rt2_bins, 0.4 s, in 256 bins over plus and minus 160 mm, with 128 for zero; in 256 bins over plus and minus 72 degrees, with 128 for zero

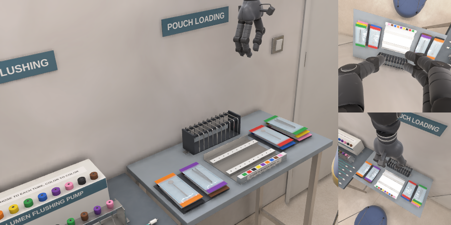R 574 -226 490, -1 -4 -100, 11 99 -4, 44, tips 0 -34 177, 15 33 178, -15 33 178. Base. Camera 21 936 859, 57 -69 -44, -79 -61 -6

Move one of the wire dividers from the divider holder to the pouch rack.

0 135 135 76 128 128 123 180 128 128 128 128 128 128 128 128 128 128 128 128
